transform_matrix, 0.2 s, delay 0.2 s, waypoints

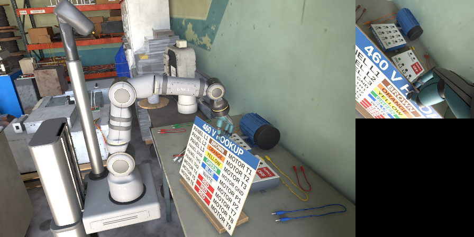R 448 -23 287, -32 -7 -95, 92 20 -33, 0, tips 13 35 104, 17 45 106, 4 45 105. Base. Camera 112 -825 764, 19 89 -41, 97 -23 -6
matrix: -0.214 0.923 -0.319 0.448 0.977 0.204 -0.065 -0.023 0.005 -0.325 -0.946 0.287; gripper: 0.000; thumb: 0.013 0.035 0.104; index: 0.017 0.045 0.106; middle: 0.004 0.045 0.105
base: 0.000 0.000 0.000

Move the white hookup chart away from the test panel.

matrix: -0.215 0.923 -0.319 0.433 0.977 0.204 -0.066 -0.026 0.004 -0.326 -0.945 0.292; gripper: 0.001; thumb: 0.018 0.069 0.081; index: 0.015 0.018 0.090; middle: 0.004 0.033 0.098
base: 0.000 0.000 0.001
